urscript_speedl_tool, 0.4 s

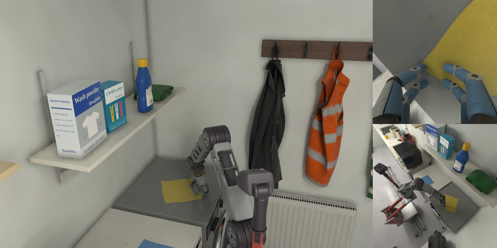R 63 1134 1663, 12 98 17, -82 0 58, 31, tips 18 -23 147, 18 24 147, -18 22 147, -18 -22 147. Base. Camera 2003, -1 38 92, 100 2 0

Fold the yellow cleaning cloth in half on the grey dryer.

speedl(in_tool([0.000, 0.001, 0.003, 0.00, 0.00, 0.00]), a=5)
rq_move(219)
set_thumb([0.000, 0.013, 0.000])
set_index([0.000, -0.007, 0.000])
set_middle([0.000, -0.013, -0.001])
set_ring([0.000, 0.013, -0.001])
set_base([0.000, 0.000, 0.000])
